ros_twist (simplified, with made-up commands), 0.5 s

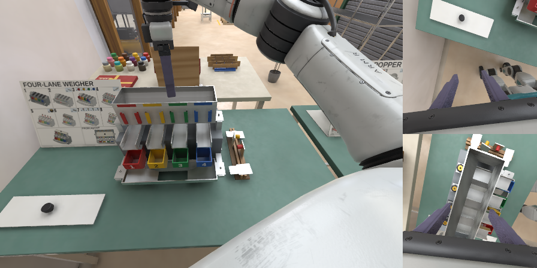R 591 -155 1118, 0 0 -100, -97 26 0, 100. L 320 336 1090, 0 0 -100, 1 -100 0, 61. Base. Head -27 46. Camera 141 -36 1362, 61 -32 -72, -46 -89 0

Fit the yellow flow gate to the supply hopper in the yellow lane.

right_twist: {linear: {x: -0.058, y: -0.123, z: 0.011}, angular: {x: -0.02, y: 0.00, z: 1.44}}
right_gripper: {position: 0.084}
left_twist: {linear: {x: 0.000, y: 0.000, z: 0.000}, angular: {x: 0.00, y: 0.00, z: 0.00}}
left_gripper: {position: 0.061}
cmd_vel: {linear: {x: 0.000, y: 0.000}, angular: {z: 0.000}}
head: {pan: 0.00, tilt: 0.00}
